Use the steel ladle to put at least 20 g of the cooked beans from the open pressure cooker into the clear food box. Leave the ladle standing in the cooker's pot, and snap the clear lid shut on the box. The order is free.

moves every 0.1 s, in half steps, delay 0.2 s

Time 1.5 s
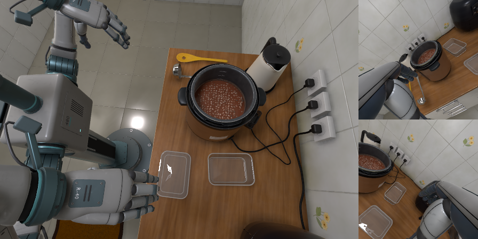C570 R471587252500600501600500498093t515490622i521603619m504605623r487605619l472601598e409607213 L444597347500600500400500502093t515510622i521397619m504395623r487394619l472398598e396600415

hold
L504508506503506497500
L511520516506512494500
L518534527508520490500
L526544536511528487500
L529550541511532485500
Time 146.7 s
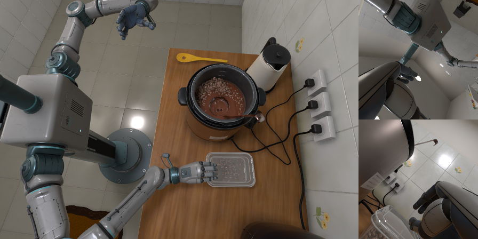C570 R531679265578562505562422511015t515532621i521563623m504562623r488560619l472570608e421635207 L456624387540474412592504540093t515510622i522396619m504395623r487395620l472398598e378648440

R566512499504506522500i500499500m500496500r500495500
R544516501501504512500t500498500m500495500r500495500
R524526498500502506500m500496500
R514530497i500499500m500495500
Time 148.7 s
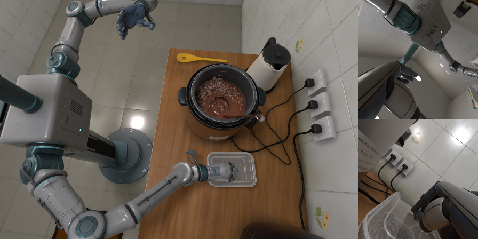C570 R550690265565576503576435504000t514549618i522554621m503551622r488548620l472551606e434634220 L456624387540474412592504540093t515510622i522396619m504395623r487395620l472398598e378648440

Rt501499501i499496499m501498499
Rt501498501i499495498
hold
Ri499494498
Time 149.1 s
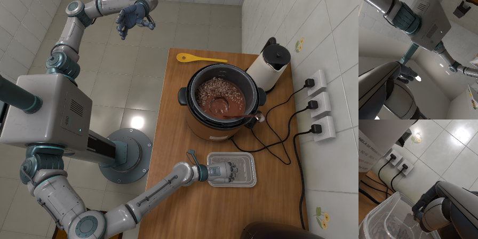C570 R550690265565576503576435504000t515549618i522557622m504551622r488548620l473550606e434634220 L456624387539474412592504540093t515510622i522396619m504395623r487395620l472398598e378648440

hold
hold
hold
hold
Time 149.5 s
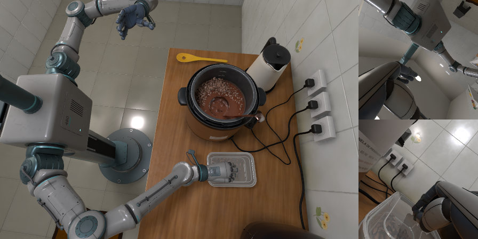C570 R550690265565576503576435504000t515549618i522557622m504551622r488548620l473550606e434634220 L456624387539474412592504540093t515510622i522396619m504395623r487395620l472398598e378648440

R502518498
R504522498e502514498
R504524498r500499499
R506526498 L506502500500500500500
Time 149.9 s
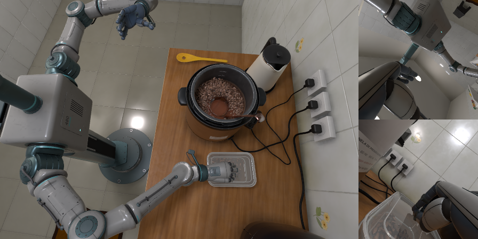C570 R550690265565576503576435504000t515549618i522557622m504551623r488548620l473550606e434635220 L456624387539474412592504540093t515510622i522396619m504395623r487395620l472398598e378648440

R506528498
hold
L508502497
hold
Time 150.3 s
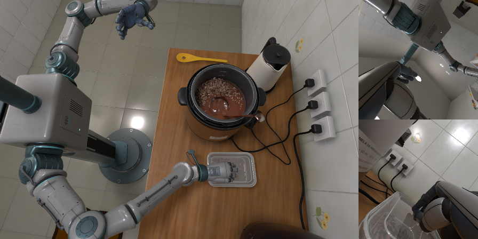C570 R550690265566575503575434504000t515549618i522557622m504551622r487548619l473550606e434635220 L456624387539474412592504540093t515510622i522396619m504395623r487395620l472398598e378648440

hold
hold
hold
hold
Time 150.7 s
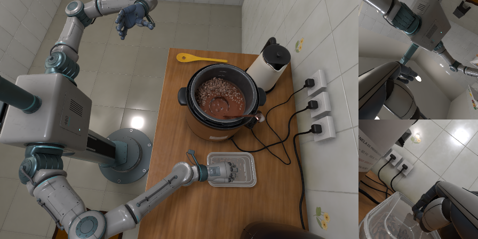C570 R550690265566575503575434504000t515549618i522557622m504551622r487548619l473550606e434635220 L456624387539474412592504540093t515510622i522396619m504395623r487395620l472398598e378648440

hold
hold
hold
hold
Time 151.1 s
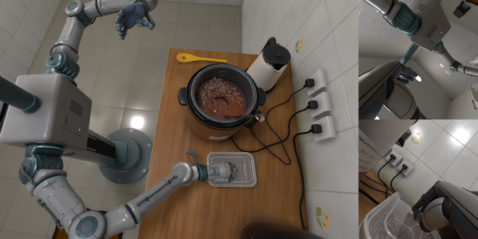C570 R550690265566575503575434504000t515549618i522557622m504551622r487548619l473550606e434635220 L456624387539474412592504540093t515510622i522396619m504395623r487395620l472398598e378648440

R504520498
R502512498
R500500498
R496488496t500498502m500498500r500501500
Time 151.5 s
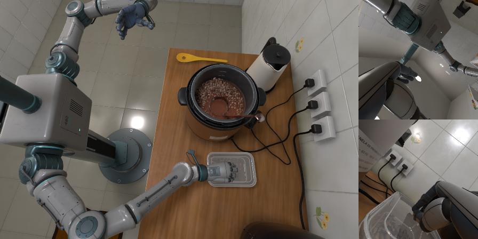C570 R550690265565576503576435504000t515549618i522557622m504551622r488548619l473550606e434635219 L456624387539474412592504540093t515510622i522396619m504395623r487395620l472398598e378648440

R482468497t500492502i499500500m500505501r499507501l498506502
R466450501500500498500t500482503i500512502m500514501r499517502l498514502
R448456502499502492500t500475503i500518502m500522501r500524501l499524502
R434474501501502484500t500479502i500517501m500516500r500521500l501521500e457508455
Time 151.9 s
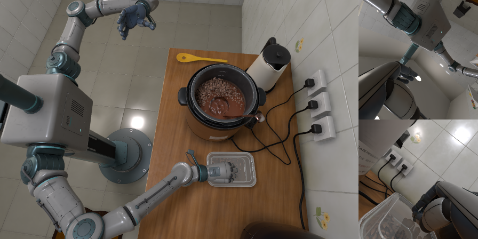C570 R547685265565576503576435504000t515545620i521556621m504552623r487551619l472552607e430630217 L457624387539474412592504540093t515510622i522396619m504395623r487395620l472398598e378648440

R424490500500500476500i500511500m500513499r501513499
R420502500502500472500i500505499l501507499
R426512501502500472500i500502500
R438524503502500476500i500501499r500501500
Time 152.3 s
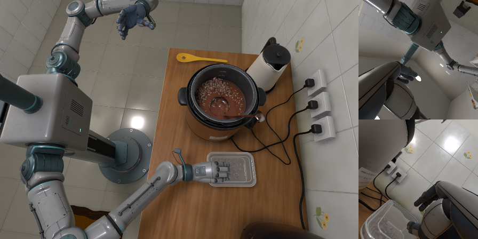C570 R533679265575567503567425503037t515521622i521575624m504573623r487574620l472575608e421634207 L457624387539474412592504540093t515510622i522396619m504395623r487395620l472398598e378648440

R456540503501500482500i500499499
R478550502501500486500
R496552502
R508542501
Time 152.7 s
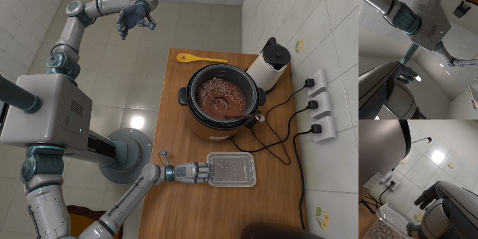C570 R521685265584554503554416502040t515520622i521575623m504575623r487575620l472578607e419640204 L456624387539474412592504540093t515510622i522396619m504395623r487395620l472398598e378648440

R518526501
R522510500
R520500501
R516494499
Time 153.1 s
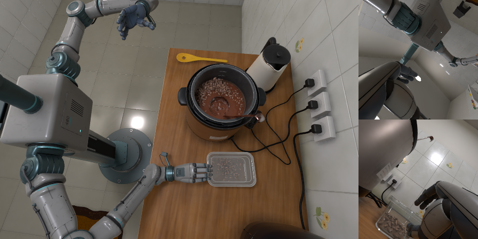C570 R523692265585552503552414502040t515520622i521575623m504575623r487575620l472578607e424641208 L457624387539474412592504540093t515510622i522396619m504395623r487395620l472398598e378648440

R510490499
R504488500
R500486500e491502493
R500486500
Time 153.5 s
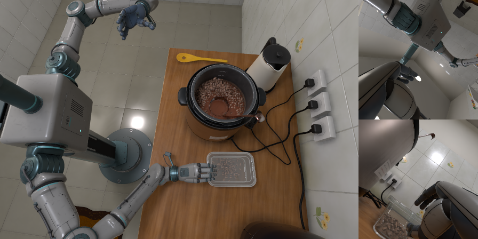C570 R526691265585552503552415502040t515520622i521575623m504575623r487575620l472578607e425641208 L457624387539474412592504540093t515510622i522396619m504395623r487395620l472398598e378648440

R502490500
R502490500500500498500
Rt500501499
hold
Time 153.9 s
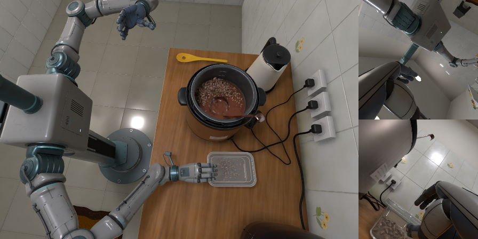C570 R527688265585552503552415502040t515520622i521575623m504575623r487575620l472578607e424641208 L457624387539474412592504540093t515510622i522396619m504395623r487395620l472398598e378647440

hold
hold
hold
hold
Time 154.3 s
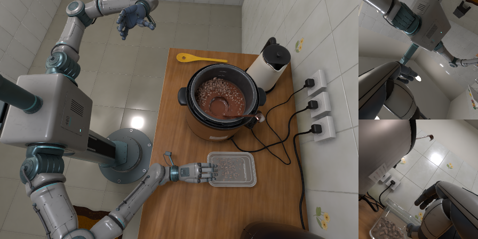C570 R527688265586551503551414502041t515519622i521575623m504575623r487575620l472578607e424641207 L457624387539474412592504540093t515510622i522396619m504395623r487395620l472398598e378647440

hold
hold
Rt500502500
hold
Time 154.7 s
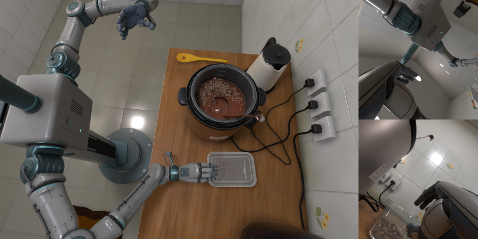C570 R527688265586551503551414502041t515519622i521575623m504575623r487575620l472578607e424641207 L457624387539474412592504540093t515510622i522396619m504395623r487395620l472398598e378647440

R500504500
R500508500
R498512500
R498514500
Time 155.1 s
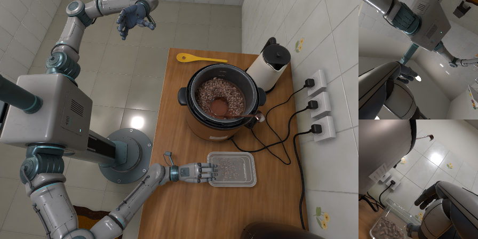C570 R527689265586551503551414502040t515520622i521575623m504575623r487575620l472578607e424641208 L457624387539474412592504540093t515510622i522396619m504395623r487395620l472398598e378647440

R498514500t499501500
R492512501t499501500
R476508500t499500500
R464500499t500499500
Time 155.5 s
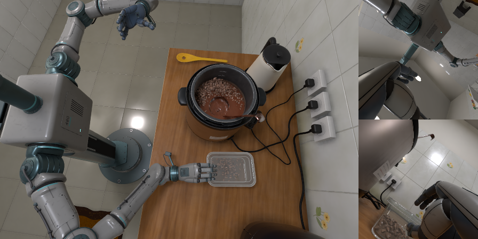C570 R526691265586551503551414502039t515521622i521575623m504575623r487575620l472578607e425642208 L457624387539474412592504540093t515510622i522396619m504395623r487395620l472398598e378647440

R460490495
R459480489
R460466477
R461454467t501491500i500509500m500508500r500509500l500508498
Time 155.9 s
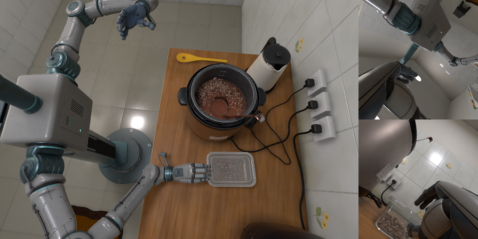C570 R519691264586551503551414502040t514520622i521575623m504575623r487575620l472578607e418642203 L457624387539474412592504540093t515510622i522396619m504395623r487395620l472398598e378647440

R463450463t501479500i500519499m500520500r500520500l501514496
R465452462500498500500t500472500i500526496m500525500r500526500l500523491
R469454462500496500500t500477500i500521496m500521500
R471454460500494500500m500513500
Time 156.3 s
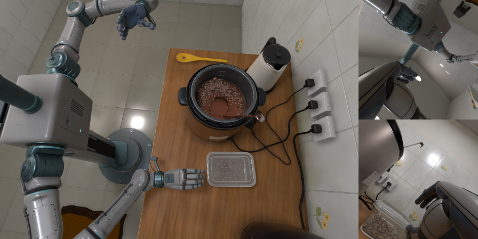C570 R510681257586552503552414502065t515508622i521587623m504588623r487588620l472587605e401645195 L457624387539474412592504540093t515510622i522396619m504395623r487395620l472398598e378647440

R473458456500494500500
R473460458500494500500r500503500
R477466466500494500500
R484474473
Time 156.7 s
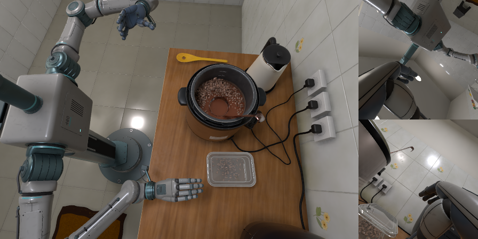C570 R504671248585552507552414504093t515490622i521604619m504605623r487603620l472602598e381656191 L457624387539474412592504540093t515510622i522396619m504395623r487395620l472398598e378647440

R493490486
hold
hold
hold
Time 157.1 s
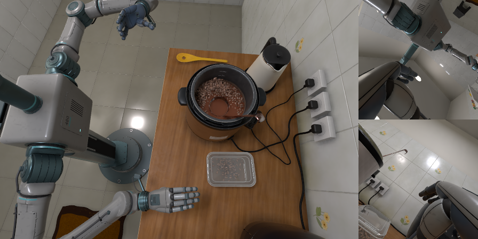C570 R501667244585552508552414505093t515490622i521604619m504605623r487605620l472602598e375660192 L457624387539474412592504540093t515510622i522396619m504395623r487395620l472398598e378647440

hold
hold
hold
hold
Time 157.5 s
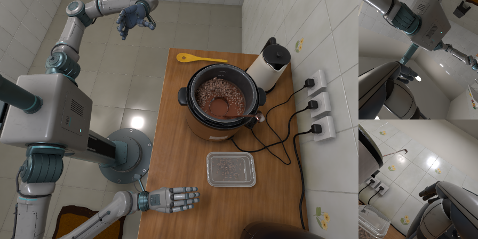C570 R501667244585552508551414505093t515490622i521604619m504605623r487605620l472602598e375660192 L457624387539474412592504540093t515510622i522396619m504395623r487395620l472398598e378647440

hold
hold
hold
hold
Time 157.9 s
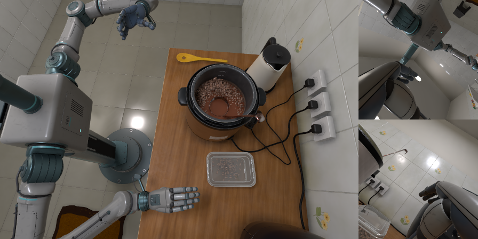C570 R501667244585552508551414505093t515490622i521604619m504605623r487605620l472602598e375660192 L457624387539474412592504540093t515510622i522396619m504395623r487395620l472398598e378647440

hold
hold
hold
hold
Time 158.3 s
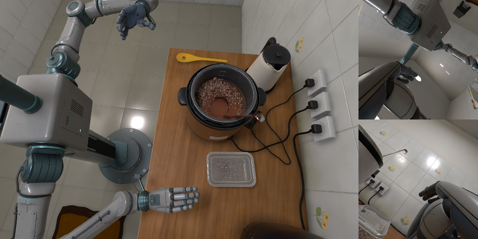C570 R501667244585552508551414505093t515490622i521604619m504605623r487605620l472602598e375660192 L457624387539474412592504540093t515510622i522396619m504395623r487395620l472398598e378647440

hold
hold
hold
hold
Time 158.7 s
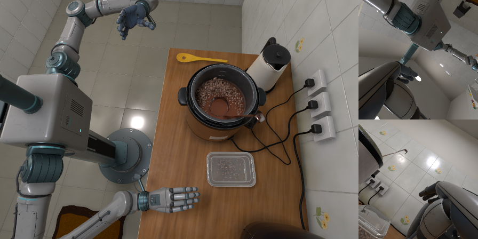C570 R501667244585552508551414505093t515490622i521604619m504605623r487605620l472602598e375660192 L457624387539474412592504540093t515510622i522396619m504395623r487395620l472398598e378647440

done
